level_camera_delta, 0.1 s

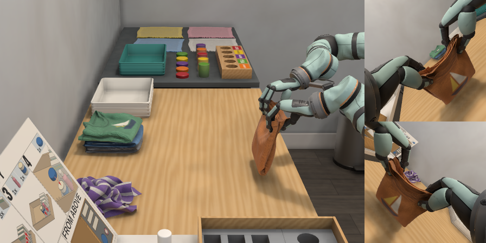R 239 509 1241, -38 90 -23, -88 -42 -21, 3, tips 13 32 104, 18 48 104, 3 48 105. L 240 509 1136, -37 90 23, 88 42 -21, 3, tips 15 -33 104, 19 -50 105, 3 -49 105. Base. Camera 662, 0 40 92, 100 0 0

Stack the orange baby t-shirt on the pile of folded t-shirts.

R484478499503500488497t503523489i499486494m500490496 L483478499497500488497t501477489i498517492m501508496 B500500500
